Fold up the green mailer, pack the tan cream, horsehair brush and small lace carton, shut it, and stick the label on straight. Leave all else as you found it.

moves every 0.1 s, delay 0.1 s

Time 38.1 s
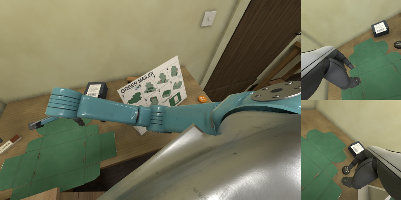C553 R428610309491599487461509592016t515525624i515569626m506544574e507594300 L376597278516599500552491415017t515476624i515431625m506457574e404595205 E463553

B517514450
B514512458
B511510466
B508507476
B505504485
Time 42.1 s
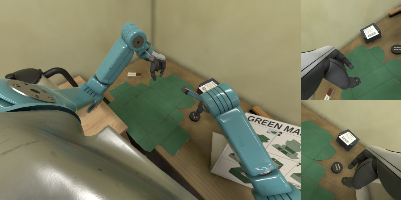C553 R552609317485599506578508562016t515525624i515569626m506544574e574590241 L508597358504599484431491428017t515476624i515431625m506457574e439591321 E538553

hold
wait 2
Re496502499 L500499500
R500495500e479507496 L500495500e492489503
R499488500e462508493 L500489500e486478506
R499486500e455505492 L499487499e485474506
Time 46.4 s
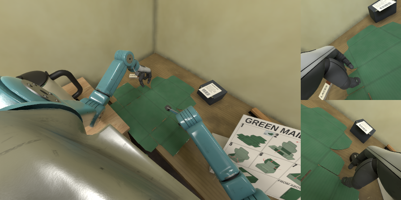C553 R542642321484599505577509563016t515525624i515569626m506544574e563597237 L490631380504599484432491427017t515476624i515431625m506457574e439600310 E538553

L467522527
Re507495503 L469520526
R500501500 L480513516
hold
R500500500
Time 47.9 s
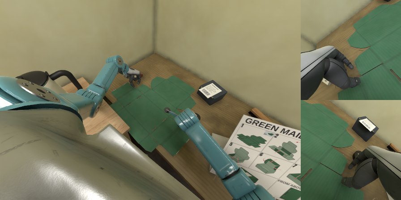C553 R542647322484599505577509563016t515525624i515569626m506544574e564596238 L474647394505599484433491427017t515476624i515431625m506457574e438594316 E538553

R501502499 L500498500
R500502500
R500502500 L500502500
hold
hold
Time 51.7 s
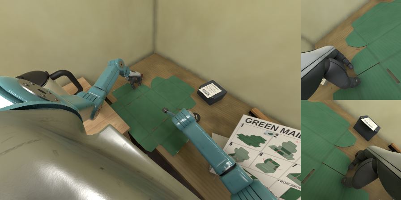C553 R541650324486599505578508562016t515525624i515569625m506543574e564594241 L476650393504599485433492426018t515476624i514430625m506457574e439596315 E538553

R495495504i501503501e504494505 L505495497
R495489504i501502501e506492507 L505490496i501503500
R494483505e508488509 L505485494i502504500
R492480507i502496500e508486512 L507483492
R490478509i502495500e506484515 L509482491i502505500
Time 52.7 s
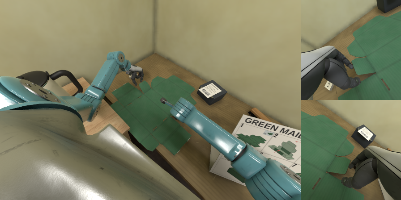C553 R538638327483598509578508562017t515524624i515571626m506543574e570583250 L479638390507598482433492426017t515476624i515431625m506457574e437597314 E538553

R516523482511500509500i500498500 L484522517491499490500i500501500
R508524490510500508500i499502500 L491524509492499491500i499498500
R503524495508500507500i498503500 L496525504493499492500
R501518499506501505500 L498519501495499495500i499497500
R500509500
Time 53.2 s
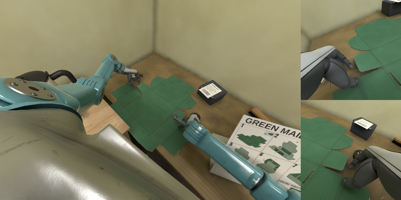C553 R542649321469592525577508563016t515525624i515568625m506543574e581590235 L474649395524592468432492427017t515476624i515432625m506457574e441587325 E538553

Ri500501500
R500501500 L500501500500500500500
R500501500 L500501500
hold
R498500503501500501500 L503500497499500499500
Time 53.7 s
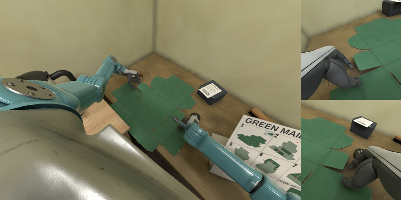C553 R542650321469591527577508563016t515525624i515568625m506543574e581592234 L474650395525591467432492427018t515476624i515431625m506457574e442585327 E538553

R494499510503499503500 L508498492497499497500i500500501
R491495514505500505500i499502500 L512494488495499495500
R489490514506500505500 L512490487495499495500
R487485514504499504500i500501500e497495508 L513486486496501496500
R484482516502496502500e496491515 L515483484498504498500i500501499
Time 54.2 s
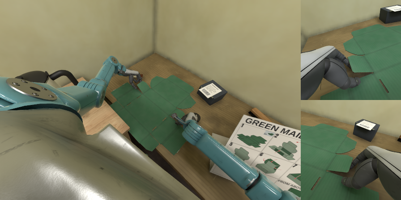C553 R538647327463587533577509564017t515525624i514570625m506543574e579592235 L479647390531587462433491426018t515476624i515430626m506457574e442589323 E538553

R484481518501494500500i501499500e494489517 L517482483499506499500
R485482517500493500500e494489516 L516483483499506500500
R485486517499493499500i500498500e491489518 L517486484501506500500
R483493519498493497500e484488521 L519493482503507502500
R481500520496493496500e477488523 L520501480503507503500
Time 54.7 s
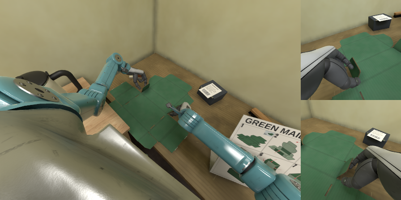C553 R530639336460587529569508572017t515525624i515569625m506543574e575587243 L487638381527587459426492433017t515476624i515431625m506457574e441594318 E538553

R481506521496494496500e473489522 L519506481504507503500
R483512518496494496500i500500501 L517512483504507503500i500499500
R487516516496493495500 L514516485505507504500
R490518512497493495500 L511518488505507503500i500499501
R492519508497493495500 L509519492505507503500
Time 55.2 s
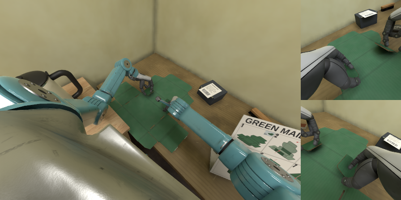C553 R522644345464592517561509579016t515525624i515568626m506543574e562581254 L496644372516592464418491443018t515476624i515431625m506457574e443599311 E538553

R495515505497495496500i500501500 L505516496503506503500
L502508499502503501500
R503496497499500499500 L496499500501500502500
R508482491497503497500i500502500 L491485506503497503500i500496501
R516473484495505494500 L484475515505494505500
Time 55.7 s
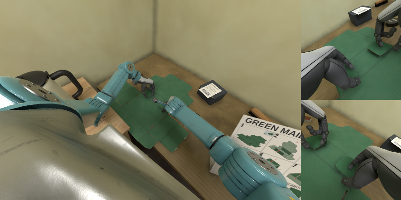C553 R521646345469594512557509582016t515525624i515569626m506543574e554580257 L496646371511594469416492447017t515476624i515431626m506457574e444600310 E538553

R521474477495507493500i500501499e530494496 L478475522507493505500
R525483473494508493500e529495494 L474483526507492505500i500500499
R527491471494509493500e526498492 L472491528507492506500i500501499
R522497476495507495500 L478496523505493505500
R512499488497503497500 L489498512
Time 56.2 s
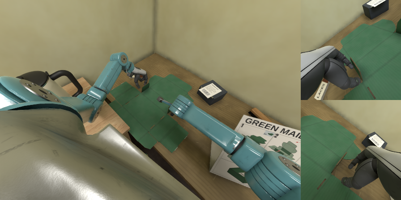C553 R533638333481598507568508573017t515525624i515570625m506543574e569578254 L484637384505598481424491435018t515476624i516431625m506457574e438597313 E538553

L497500503
R500499500i500499500 L500501500501500500500
hold
hold
hold
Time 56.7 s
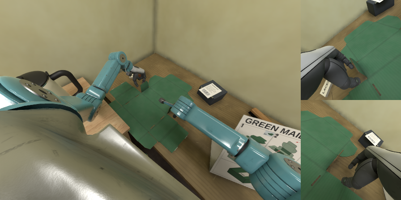C553 R535637331483598505569508572017t515525624i516569625m506543574e571578253 L482637386504598483426492433018t515476624i516431625m506457574e437597314 E538553

Ri499501500 L500498501500502500500i499499500
R499495502500494497500t500501500i500501500 L499491505503507500500t500498500i500501500
R498489504501486494500t501507499i501494499m500500499 L499483509506513499500t501489498i501509498m500500498
R497487505501483492500t500502500i500499500m500501500 L499481509508516498500t500498500i500501500m500499500
R498489505501483492500t500505499i500496499m500500499 L499483507508517498500t501490498i501510498m500500498
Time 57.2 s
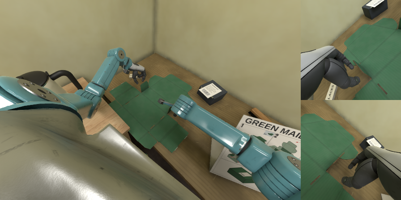C553 R534634332488599504560504580013t515528624i516567625m506543574e572577254 L482633389503599488418496443011t515471624i516435624m506457573e436595316 E538553

R497490507501483492500t501513497i501489498m500500498 L500487503508517499500t499504501i499497501m500500501
R497491508501482492500t500501500i500501500m500500501 L501490501508517499500t500497500i500503500
R497493509501482492500t500506499i500495499m500500499e500495503 L502494500508517499500t499505501i499495501
R497495509501483492500t499491502i499507502m500500502e499498502 L503496499508517498500
R497496509501483492500 L503498499508517498500
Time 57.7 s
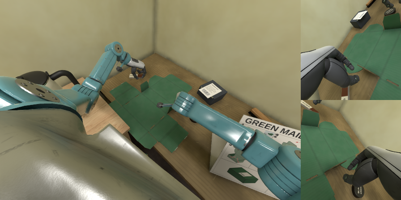C553 R533630336502600504532496595004t516534623i516563624m506544573e574572256 L483627390504600502404504471010t515471624i516435625m506457574e435591319 E538553

R498496509501483492500 L503499499508517499500
R499496508501483492500e501499500 L504500499508517499500t500501500
R500497507502483492500e502502498 L505501499508517499500
R500498506502483492500 L505501500508517498500
R500498505501483492500 L504501500508517498500
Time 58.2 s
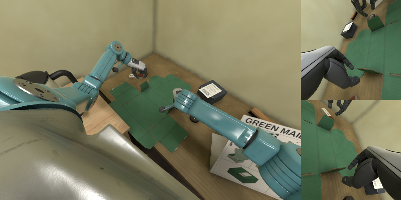C553 R533628340515598509500491600014t515527624i515567626m506544575e574571257 L485627390509598515400509503014t515473624i515433625m506456574e434590321 E538553

R499499504501483492500e503500499 L504503499508517499500
R499500503501482493500e503503497 L504503498508517499500
R499501502501482493500 L503503498508517499500
R499501502501483492500e502499499 L502504497508516499500
R497504502501483492500e499503499 L502505496508517499500
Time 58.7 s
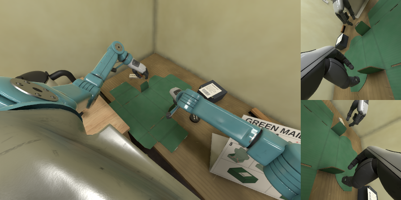C553 R533627342525595518467491594014t515527624i515567626m506544575e575570256 L487628390518595525407508535014t515473624i515433625m506456574e436588323 E538553

R496506502501483492500e499503499 L502506495508517498500
R495506502501483492500e498504499 L502505495508517498500
R494507502501483492500e497503500 L502506494507517499500
R494508502501483492500e496502500 L501506494508517499500
R495509502501484493500e495504500 L501507493507515499500
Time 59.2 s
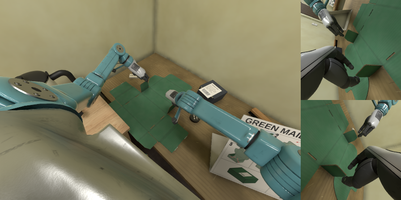C553 R531630344532590528439497579014t515527624i515567626m506544575e574572256 L489631387529590531422503563014t515473624i515433625m506456574e437587324 E538553

R496506501501490495500e496505499 L500505495505510499500
Re498503499
R500500500500499500500
R500500500
hold
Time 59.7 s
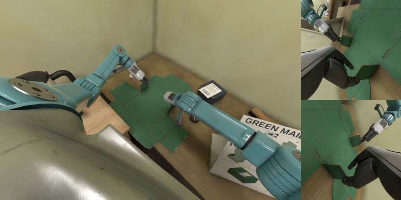C553 R530632344533588533430500571014t515527624i515567626m506544575e573573256 L489632386534588533430500572014t515473624i515433625m506456574e437587324 E538553

R500501500t500504500i499497500 L500501500t500498500i500501500
R500509500t500506500i500495500 L500509500t500496500i500504500
R500518500i500494500 L500517500t500496500
R499522500t500505500i500494500 L500522500t500496500i500504500
R500520500t500504500i500494500 L499521500t500497500i500504500
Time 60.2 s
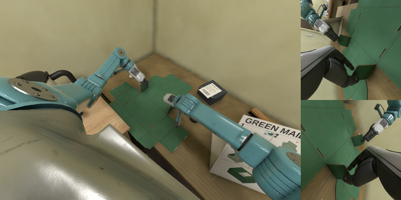C553 R530637345533588533430500571006t515532624i515563626m506544575e572575255 L489637386534588533430500571009t515470624i515436625m506456574e437588324 E538553

R500513499t500504500i501494500 L500513499t500497500i500504500
Rt500504500i501494500 L500504500t500497500i500504500
Rt500505500i501494500 Lt500496500i500504500
Rt500505500i501494500 Li501504500
Rt500505500 Lt500496500i501504500
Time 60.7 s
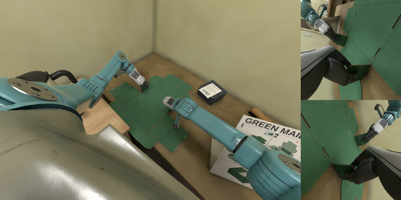C553 R530641344533588533430500571000t515538625i516555626m506544575e569577255 L489642386534588533430500572001t515465624i516442625m506456574e439588324 E538553

Rt501504499i501494498 Lt500496500i501504500
Rt501511496i502489496m500500497 Lt500496500i500504500
Rt502518492i503483492 Lt500501500i500504500
Rt502521491i503484493m500500497 Lt500499500i500502500
Ri502486493m500500497 Lt500492497i501507497m500500499
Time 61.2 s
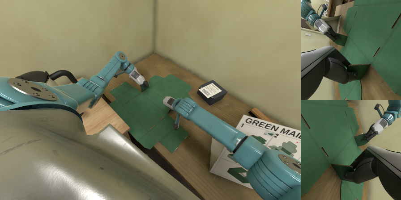C553 R530641344533588533430500571000t515537625i517549625m506544572e569577255 L489641386534588533430500571000t515463625i516446626m506456574e439588324 E538553

Rt502520492i503487494m500500497 Lt501484494i502512494m500500497
R501500501m500500497 L502500501t502481493i503516493
R507501504 L509500505t502483493m500500497
R512500507500501500500i503488494m500500497 L516500509i503516493m500500497
R515500508 L519500511500502501500m500500497
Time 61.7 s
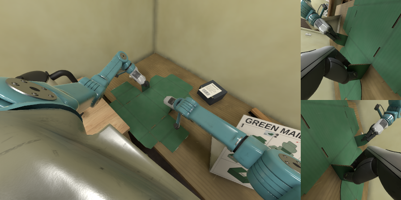C553 R531642346533588533430500571000t516537625i517549625m506544568e569577255 L491642387534588533430500572000t516460624i517447625m506456571e441588325 E538553

R515500507500502500500 L519500510500503501500m500500497
R517502505499503499500t498519493i495484492m500500497 L518500510500503500500t501484494m500500497
R515502504499504500500 L517500509500503500500
R510502502 Lm500500497
Rt501518493m500501498 L503500502
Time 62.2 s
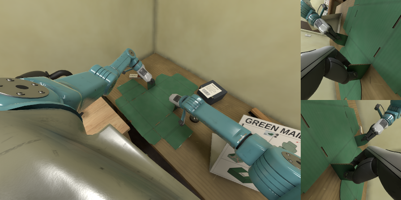C553 R539642348535589531434500575000t516540624i519552626m506544564e570575256 L500641392536588531434500575000t516460624i517448625m506456566e453579332 E538553

hold
Lm500499498
Rt502512496i501489496 Lt501489496i501511495m500499499
Rt500503499i500497499m500500501 Lt500498499i500503499m500500501
Rt500499500i500501500 Lt500501500i500499500m500501501
Rt500498500i500501500 Lt500501500i500499500
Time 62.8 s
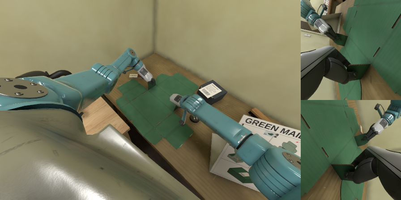C553 R539642348535589531434500575000t515539624i517553626m506545563e570575256 L500642392535588531434500575000t515461624i516447625m506456564e454578333 E538553

Rt500498500i500502500 Lt500502500i500498500
Rt500498500i500502500 Lt500502500i500498500
Rt500493500i499508500m500499502 Lt500507500i499492500m500500502
Rt500488500i498514500m500500502 Lt500513500i499486500m500502504
Rm500497505 Lt500517500i499482500m500500507
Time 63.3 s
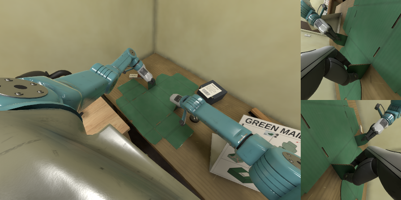C553 R539642348535589531434500575002t515534624i517558626m506544564e570575256 L500642392535588531434500575002t515466624i516442625m506456566e454578333 E538553

Rm500499507 Lt500519500i499481500
Rm500500505 Lt500519500i500481500m500499504
Rm500500504 Li500487500m500500503
Rm500500502
Rm500500502 Lm500500502
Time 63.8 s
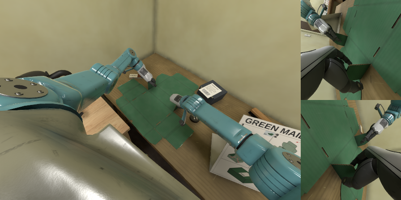C553 R539642348535589531433500575016t515525624i515569626m506543571e570575256 L500642392535588531434500575040t515491624i515415625m506457573e454578333 E538553

Rm500501502
hold
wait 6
R500497500 L500497500
R500488500 L500488500
R500479500 L500479500
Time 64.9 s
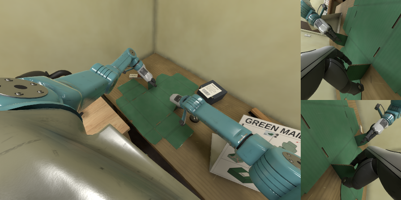C553 R539641348535589531433500575017t515525624i515569626m507544574e570575255 L500641392535588531434500575042t515493624i515414625m506457574e454578333 E538553

R500475500 L500475499
R501477499500502500500 L504476496499498501500
R503484495500509503500 L518478484494493503500
R506490491501515506500 L532482474490488506500
R507494489501518507500e509508491 L539489472489486507500
